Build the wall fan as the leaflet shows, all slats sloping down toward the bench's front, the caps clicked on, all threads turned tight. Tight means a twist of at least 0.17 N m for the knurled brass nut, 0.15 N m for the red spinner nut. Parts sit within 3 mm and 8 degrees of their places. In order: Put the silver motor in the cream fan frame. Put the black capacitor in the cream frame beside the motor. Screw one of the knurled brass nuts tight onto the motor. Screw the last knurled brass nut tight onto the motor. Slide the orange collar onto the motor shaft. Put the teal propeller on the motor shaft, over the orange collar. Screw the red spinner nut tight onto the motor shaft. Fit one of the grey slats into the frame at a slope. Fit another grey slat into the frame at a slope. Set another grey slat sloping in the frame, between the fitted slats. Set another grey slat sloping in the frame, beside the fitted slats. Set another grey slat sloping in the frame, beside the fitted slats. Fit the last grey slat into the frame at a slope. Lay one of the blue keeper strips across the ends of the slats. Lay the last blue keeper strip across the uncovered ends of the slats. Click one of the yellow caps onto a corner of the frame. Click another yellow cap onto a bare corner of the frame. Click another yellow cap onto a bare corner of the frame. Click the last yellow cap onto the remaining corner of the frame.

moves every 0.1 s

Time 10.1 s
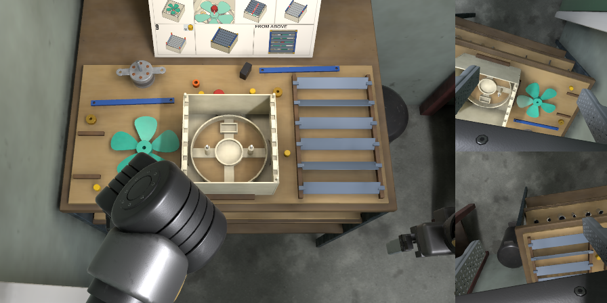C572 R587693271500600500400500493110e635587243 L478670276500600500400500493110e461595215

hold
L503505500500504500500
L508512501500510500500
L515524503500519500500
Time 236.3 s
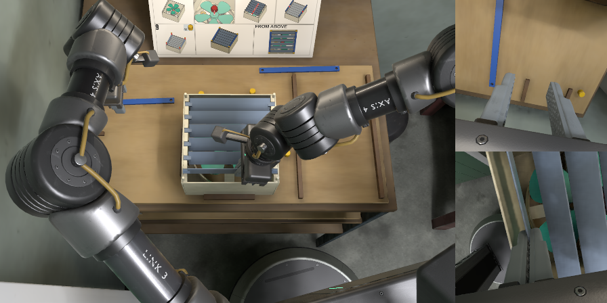C572 R508729314474596495500506600001e582629324 L446714349500600500501500400037e449631287

R501503499495500499500
R501504498493500497500
R500503498488500498500
R500502498482500499500
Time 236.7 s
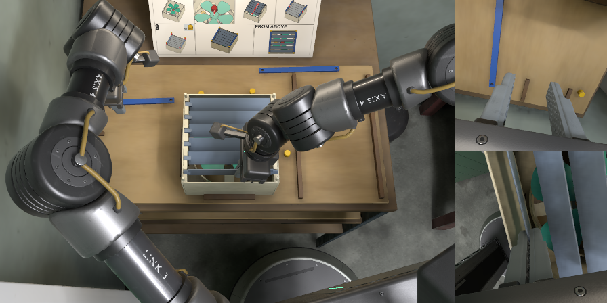C572 R509730314476596485500516599001e583633327 L446714349500600500501500400037e449631287

R500501498479500500500
R500501499480500500500
R500501499488500500500
hold
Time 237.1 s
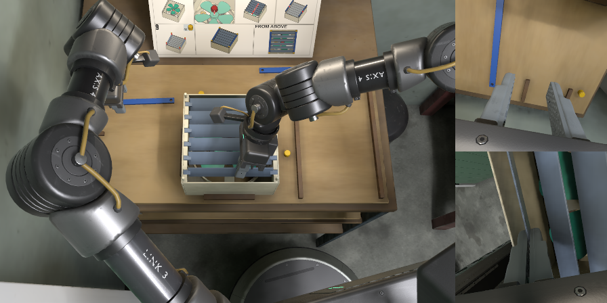C572 R509730314476589461500540591001e587642335 L446714349499600500501500400037e449631287

R500501500500500500500
hold
hold
R500501500500500500511
hold
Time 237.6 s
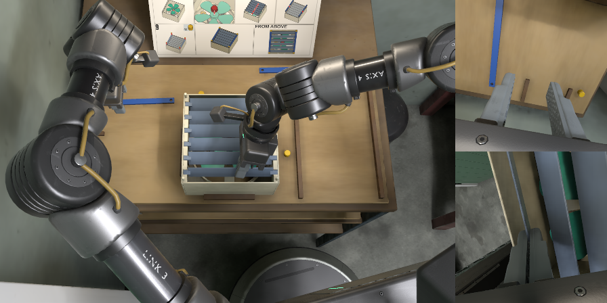C572 R509730314476589460501541591001e587643335 L446714349500600500501500400037e449631287

hold
hold
hold
hold
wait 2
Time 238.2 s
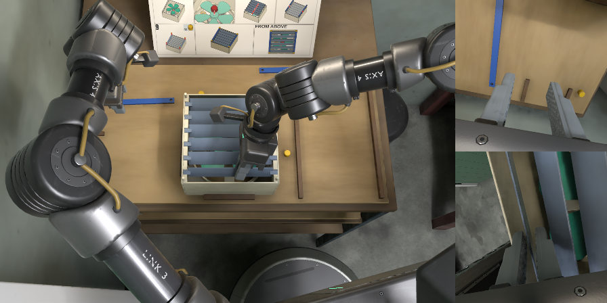C572 R509730314476589460501541591012e587643335 L446714349500600500501500400037e449631287

R500490506499500500500 L505508506500500500493
R500483511500500500500 L510517514
R500488513507500500500 L517528523500499500500
R501499511514500500500 L522534530e517530531
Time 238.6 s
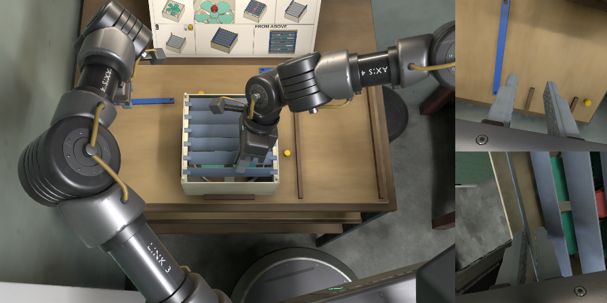C572 R508726317476590463501538592012e587640334 L449720354500600500502500400030e452636293

R500501508519500500500 L524538533500499500500e521537534
R500496506518500500500 L522537532
R503488503512501499500 L518530525501499500500
R509481502505503499500e506479489 L513520517501499500500
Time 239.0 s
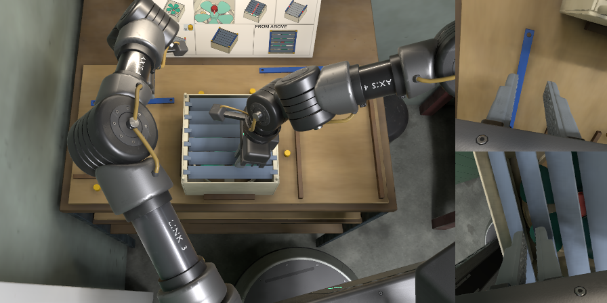C572 R509724320476596484501517599012e585631327 L458735367500600499503499400030e461649306

R525480504500510496500 L507509508
R541484507498517494500
R552490510498522492500 L500500500
R556495511499523492500
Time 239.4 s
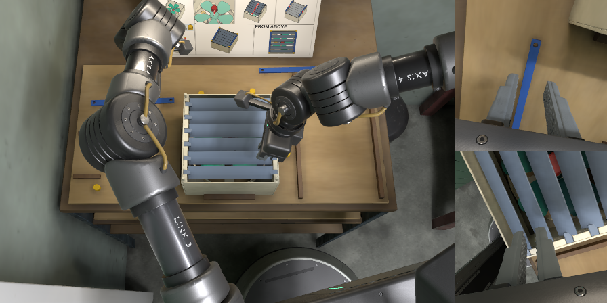C572 R523718322480597488522516596012e596623328 L460737369500600500503500400030e463652307

R557497511499524492500
R556497510499524492500e537487504
R557496510499524492500
R557496510500524492500
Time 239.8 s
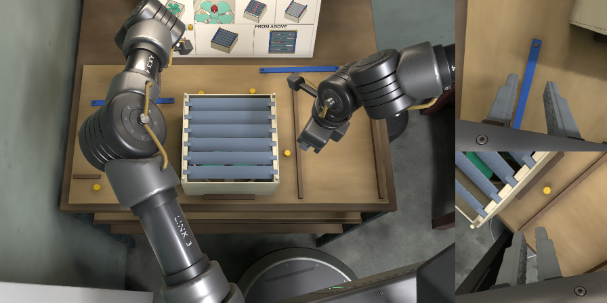C572 R546716327487599493555513583012e612618331 L460737369500600500503500400030e463651307

R557497510501524492500
R556497511501524492500e536491496
R555497511501524493500e536491494
R553496510502523494500
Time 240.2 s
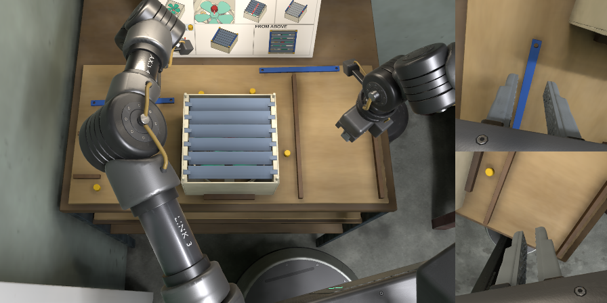C572 R569715332495600497580505560012e628615330 L460737369500600500503500400030e463652307

R541497508502518495500
R528498505501511496500
R514499503501506498500
hold
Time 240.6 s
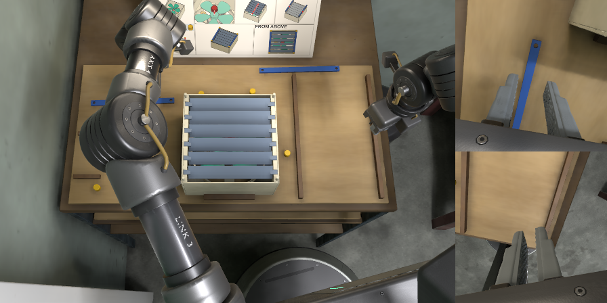C572 R581714334500600500590500544012e637614328 L460737369500600500503500400030e463652307

hold
hold
hold
L496507500
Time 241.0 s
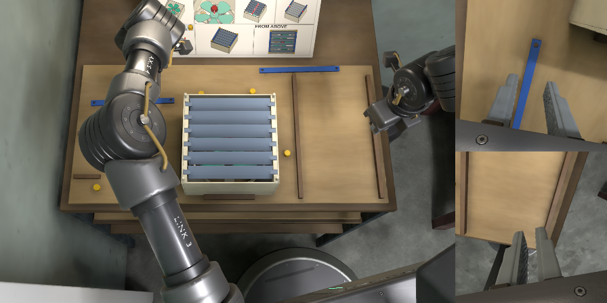C572 R581714334500600500590500543012e637614328 L460737369500600500503500400030e463652307

L491515500
L486526499
L484531499
L487530499
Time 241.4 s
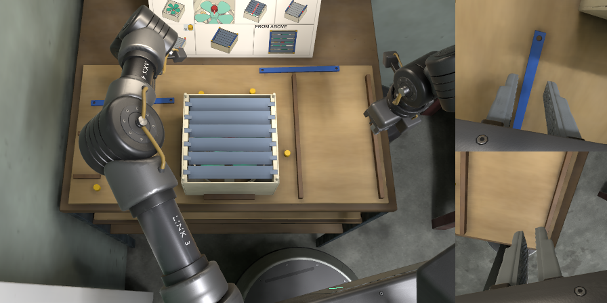C572 R581714334500600500590500543012e637614328 L455747369500600500503500400030e461658308

L493524500
L497519500
L499515499
L500509499
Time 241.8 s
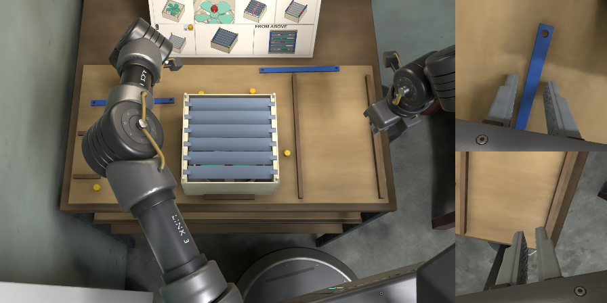C572 R581714334500600500590500543012e637614328 L453755369500600500503500400030e460664309

L500504500
hold
L501499500500500500470
L501499500
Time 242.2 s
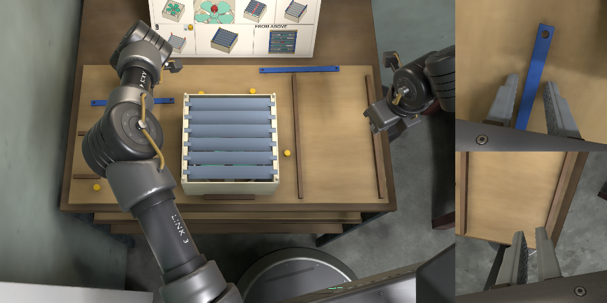C572 R581714334500600500590500543012e637614328 L453756369500600500503500400030e460664309

hold
hold
hold
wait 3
L501490498500497500500
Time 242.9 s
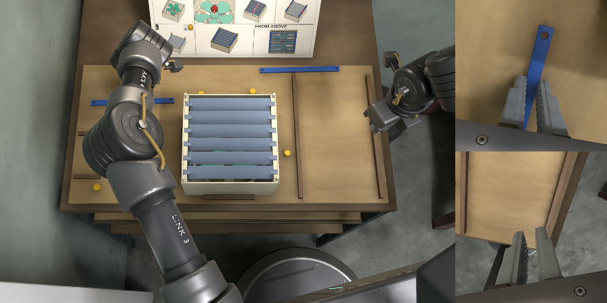C572 R581714334500600500590500543012e637614328 L453756369500600500503500400013e460664309

L502478496500493500500
L506468490500481500500
L511466482500469500500
L514465478500462500500
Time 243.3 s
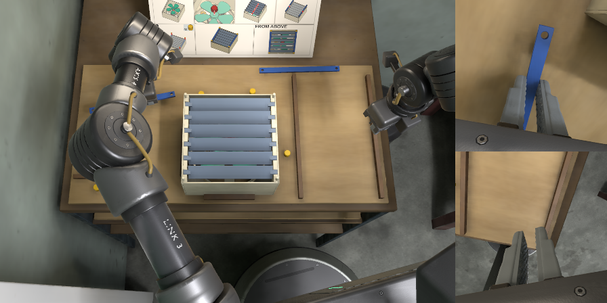C572 R581714334500600500590500543012e637614328 L456745365500600501528501404013e456657305

L514465478499460500500
L514466479499460499500e488478484
L515466478499460499500e491472482
L515467477499460500500e493472482
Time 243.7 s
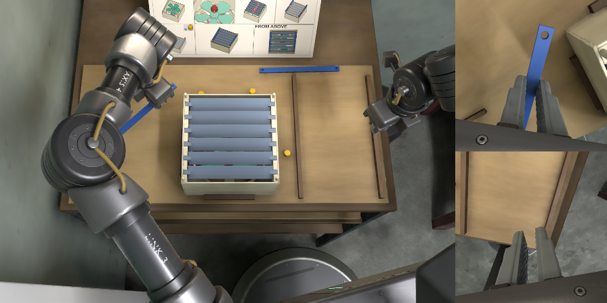C572 R581714334500600500590500543012e637614328 L461731356500600500575500434013e450647297

L514466477499460500500e496470482
L514466479500460500500e499469482
L513470480500463500500e500472483
L510481484499472500500
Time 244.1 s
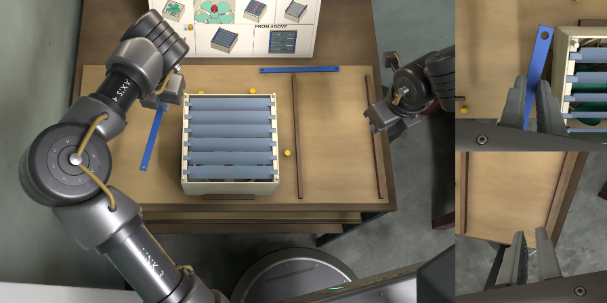C572 R581714334500600500590500543012e637614329 L467718347500600501599501483013e448635290

L506492490499482499500
L503499496499491499500
hold
hold
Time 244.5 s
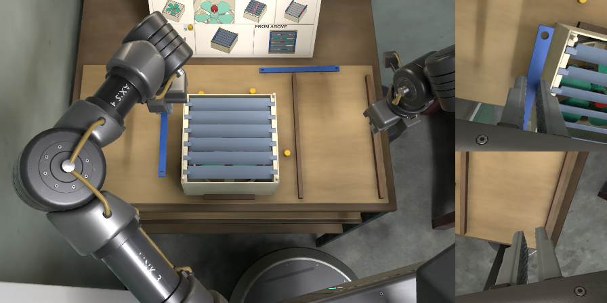C572 R581714334500600500590500543012e637614329 L469716345500600500600500500013e448634288

hold
hold
hold
L512507499
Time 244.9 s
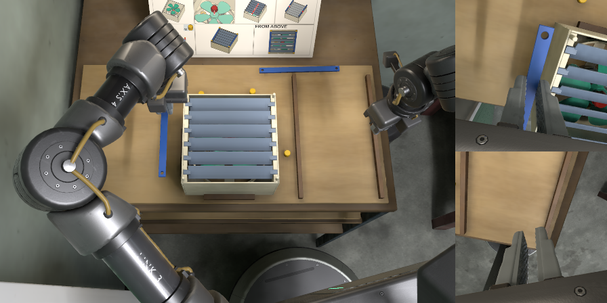C572 R581714334500600500590500543012e637614329 L469716345500600500600500500013e448634288

L524513499
L526514500
L519511500
L511508500
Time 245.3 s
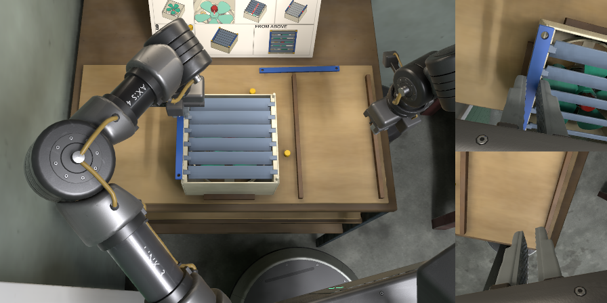C572 R581714334500600500590500543012e637614329 L478721345500600499600500500013e450637292

L505507499501500500500
L502506500
L500506499
hold
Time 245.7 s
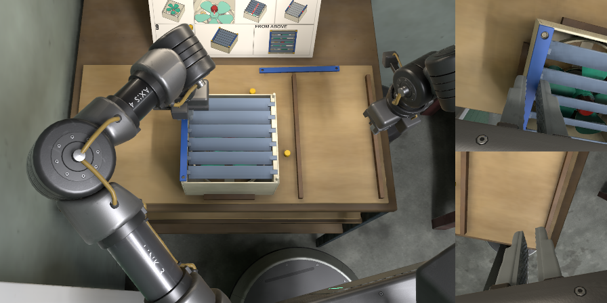C572 R581714334500600500590500543012e637614329 L479724345500600500600500500013e450638293

L500501500
hold
hold
hold
L500507500
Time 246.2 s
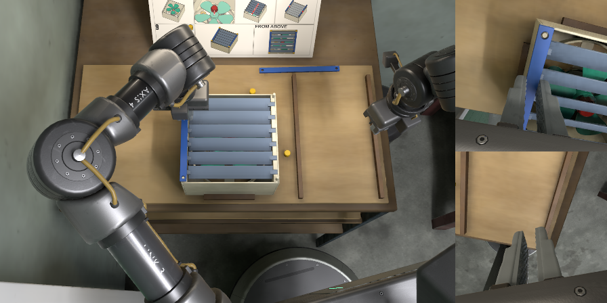C572 R581714334500600500590500543012e637614329 L479724345500600500600500500013e450638293

L500512500
L500510500
L500503500
hold
hold
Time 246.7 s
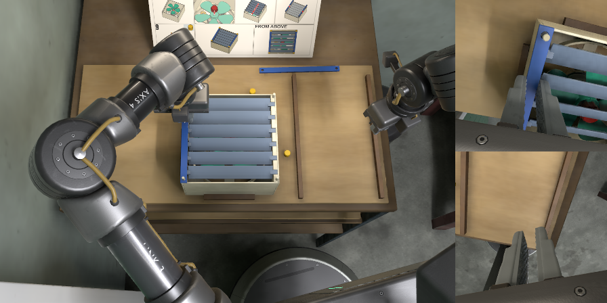C572 R581714334500600500590500543012e637614329 L479727345500600500600500500013e449640293

L500500500500500500510
L500500500500500500506
hold
hold
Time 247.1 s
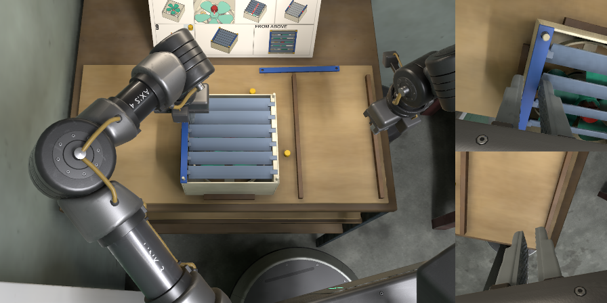C572 R581714334500600500590500543012e637614329 L479727345500600500600500500019e449640293

hold
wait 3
R496505509500494500518 L498491501
R490511520500488500500 L493480503
R484517533500482500500 L481473507
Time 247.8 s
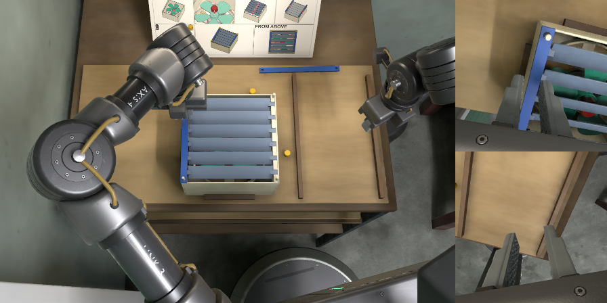C572 R579717339500600500585500553030e635616330 L477722345500600500600500500019e449638293

R479522543500477500500e472518514 L470473511
R476524548500473500500e469525517 L471479511
R475525549501472500500e470532520 L478486508
R476525549501472500500e472537522 L489492504
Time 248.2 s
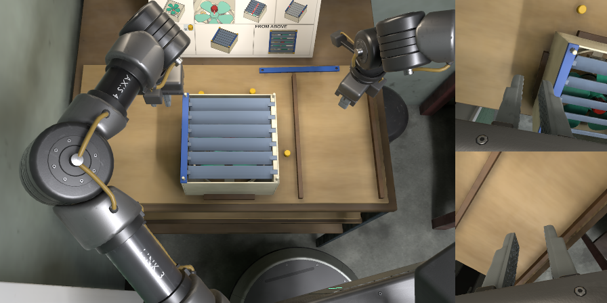C572 R569727358500600500560500580030e623626337 L466714349500600500600500500019e450635290

R478525549501472500500e471538519
R477525549501472500500e467539515
R476525549501473500500e464541511
R476525548501473500500e460543507
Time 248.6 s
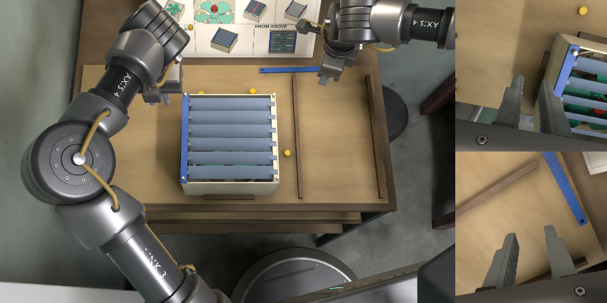C572 R559737378500600499524500597030e609642344 L466714349500600500600500500019e450634290

R478524545501474500500e457546503
R483519536501480501500e461540499
R488513525501486501500e468530496
R494506513501493500500e484516497
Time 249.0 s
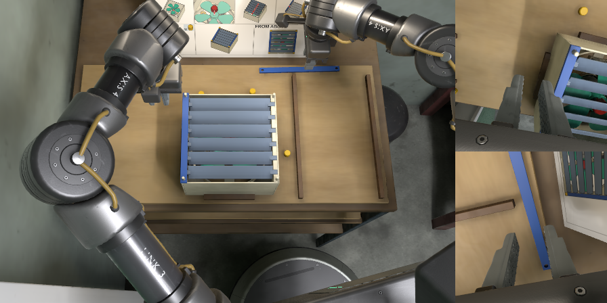C572 R553744391500600499500501600030e594658344 L466714349500600500600500500019e450634290

R498502504501497500500
hold
hold
hold
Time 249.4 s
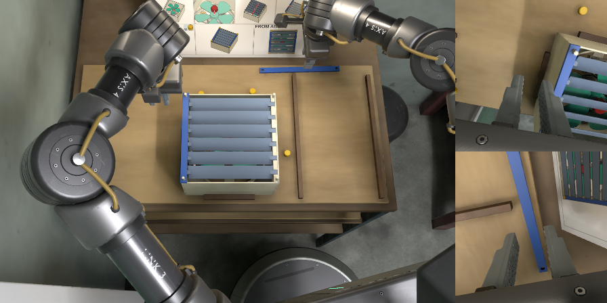C572 R553744392500600500497500600030e592659343 L466714349500600500600500500019e450634290

R500508500
R500516499e500515503
R500521499
R500521500
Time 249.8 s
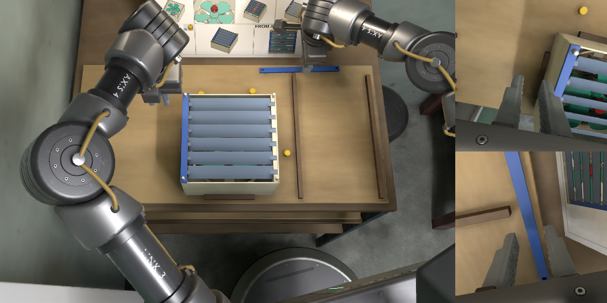C572 R553751392500600500497500600030e592664344 L466714349500600500600500500019e450634290

R500520500 L500500500
R500516499
R500509499
hold
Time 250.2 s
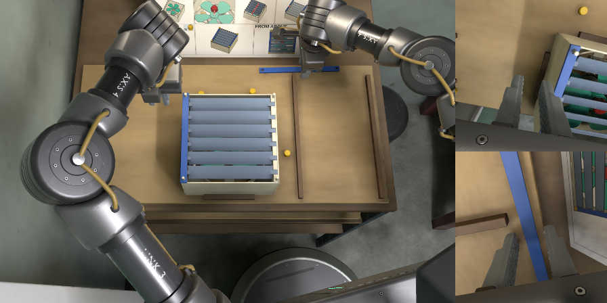C572 R553756391500600500497500600030e592668345 L466714349500600500600500500019e450634290

hold
R500499500500500500470
hold
hold
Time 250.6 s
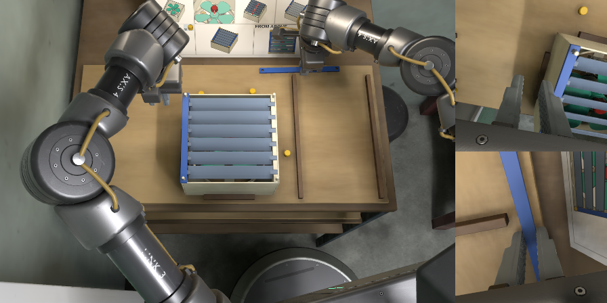C572 R552756391500600500497500600013e592668345 L466714349500600500600500500019e450634290

hold
hold
hold
R500490500
R500477500500498500500
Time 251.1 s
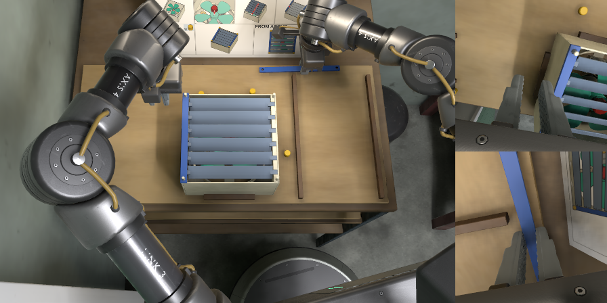C572 R552754392500600500497500600013e592667344 L466714349500600500600500500019e450634290

R501461500500491500500
R501451499500483500500
R500444498500476500500
R499445494499473500500
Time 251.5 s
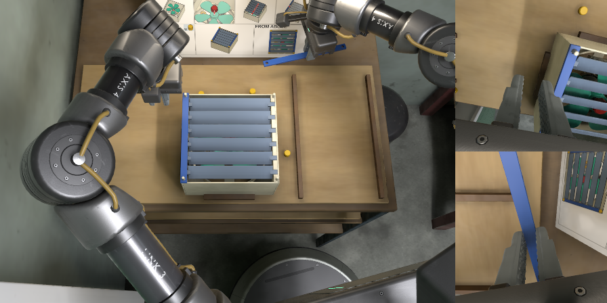C572 R552734391500600501472499596013e593654342 L466714349500600500600500500019e450634290

R496449484499469500500
R493457472500466500500
R490471459500466500500
R488482450499467500500
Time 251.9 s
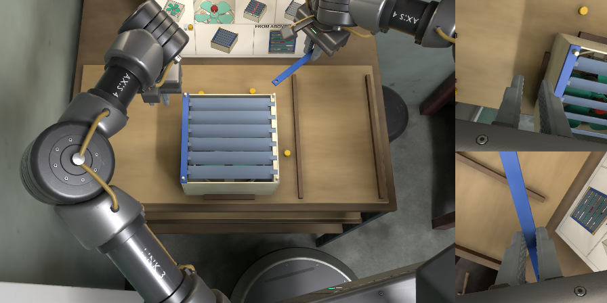C572 R549719378500600501431499573013e597636337 L466714349500600500600500500019e450634290

R486491446499469500500
R485494445500470500500
R485495446500470500500e504483490
R485495445499469500500
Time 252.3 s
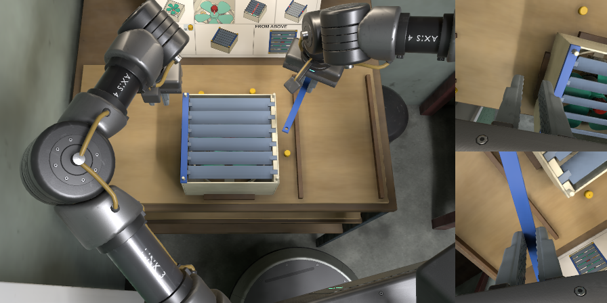C572 R544716356500600501407499536013e600626332 L466714349500600500600500500019e450634290

R486495446499470500500
R487496450499473500500
R490500463499480500500
R494505477499488500500
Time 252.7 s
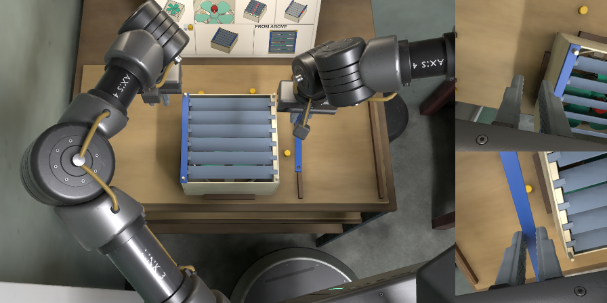C572 R539715338500600500400500503013e598621327 L466714349500600500600500500019e450634290

R497505490500494500500
R499503497500498500500
R500500500
hold
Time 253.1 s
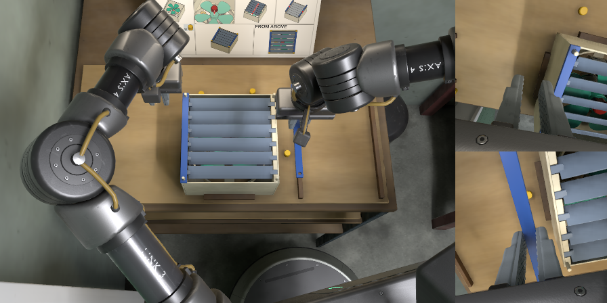C572 R539716337500600500400500500013e598621327 L466714349500600500600500500019e450634290

hold
R488506500
R476512501
R474515500
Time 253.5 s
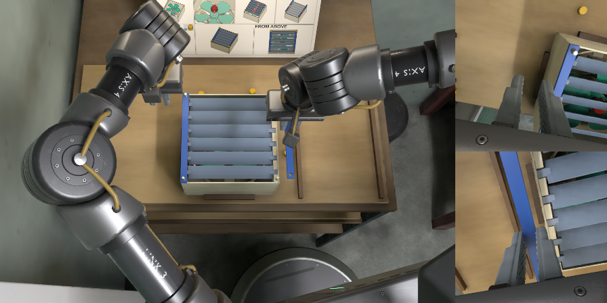C572 R533719337500600500400500500013e593623326 L466714349500600500600500500019e450634290

R480512500
R490509500
R496506500
R500506500
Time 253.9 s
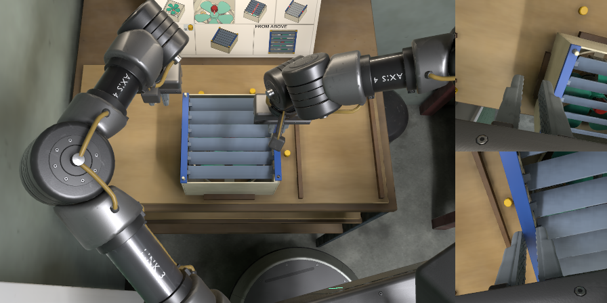C572 R529723337500600500400500500013e587627326 L466714349500600500600500500019e450634290

R500506500
hold
hold
hold
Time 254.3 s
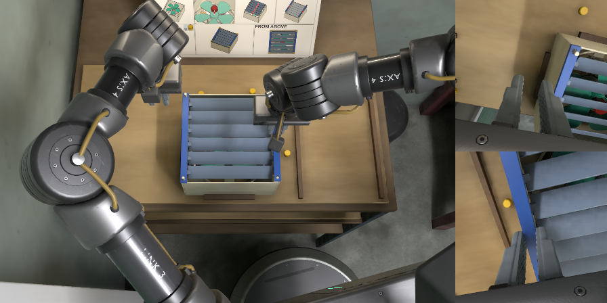C572 R528724337500600500400500500013e587628326 L466714349500600500600500500019e450634290

hold
hold
R500507500
R500512500
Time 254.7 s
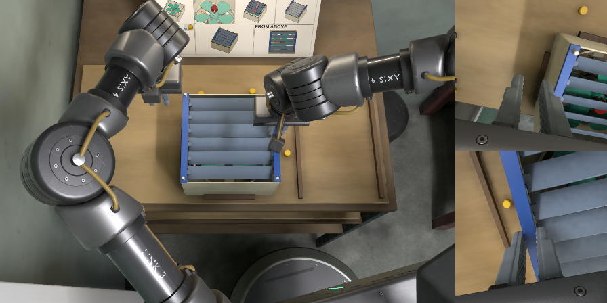C572 R529726337500600500400500500013e587629327 L466714349500600500600500500019e450634290

R500510500
R500504500
hold
hold
R500500500500500500510
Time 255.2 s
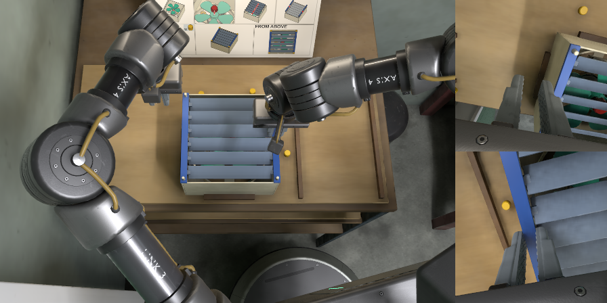C572 R529727337500600500400500500013e586630327 L466714349500600500600500500019e450634290

R500500500500500500506
hold
hold
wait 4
R505491499 L510503505500501500509
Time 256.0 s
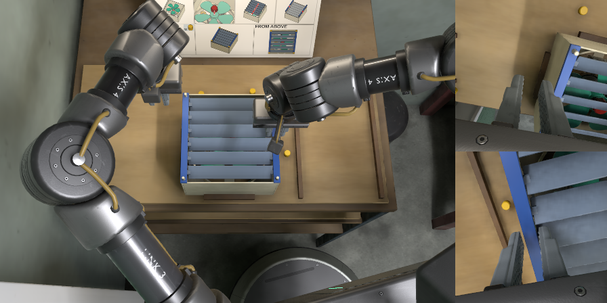C572 R529727337500600500400500500019e586630327 L466714349500600500600500500019e450634290

R512482499 L522507510500503500500e515500513
R529480499 L537511517500505500500
R547486498 L546512521500506500500
R557490497 L552515524500506500500
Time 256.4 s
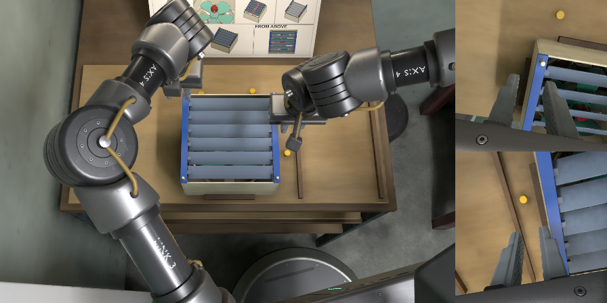C572 R539721336500600501400500500019e597624329 L479718355500600500600500494028e459636298

R558490497 L552515525500506500500
R557491497 L552516524500506500500
R556491496 L551516524501506500500
R556491496e552488497 L550517524501507500500
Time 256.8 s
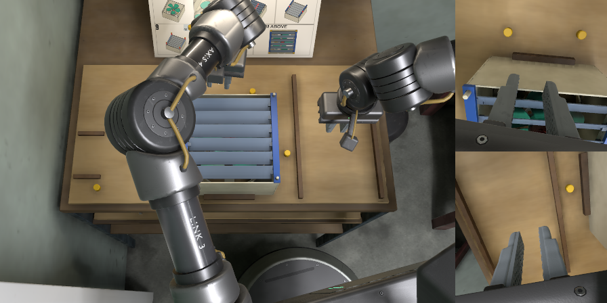C572 R562717335499600500400499500019e619618332 L500725366500600500599500486028e477641309

R554491497e550489493 L549520523500507500500
R543493498e539493494 L542529519500506500500
R530496498e527496496 L531538515501506500500
R513498499e513498497 L516537509501504500500
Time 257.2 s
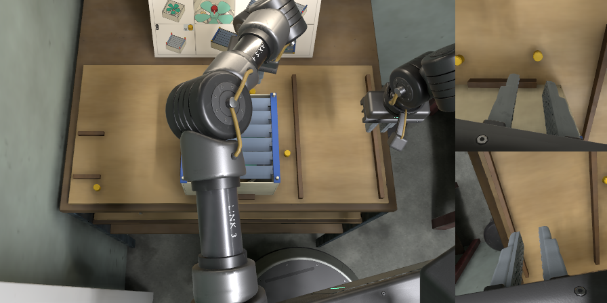C572 R581714334499600500400499500019e636615330 L518736374500600499597500477028e495651317

R503499499 L504529504501503500500
L499515501
hold
L501500499
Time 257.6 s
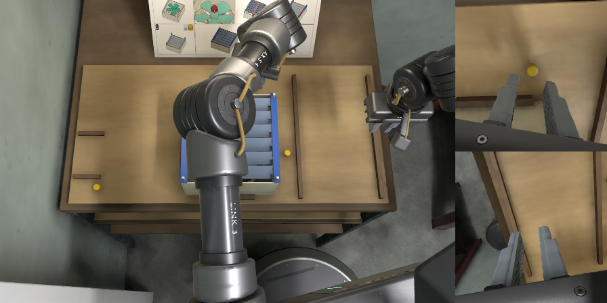C572 R581714334500600500400500500019e638615329 L518744375500600500597500474028e496656318

hold
hold
L499508500
R499500500 L500516500
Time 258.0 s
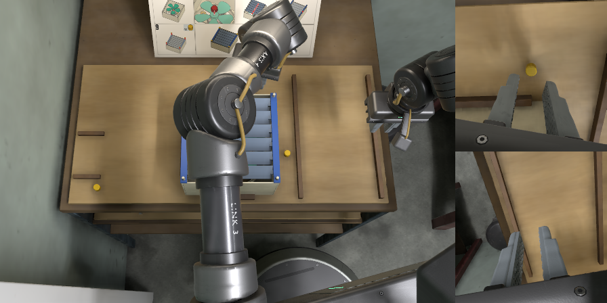C572 R581714334500600500400500500019e638615329 L519745375500600500597500474028e496657319

L500521500
L501522500
L501520500
L500516500
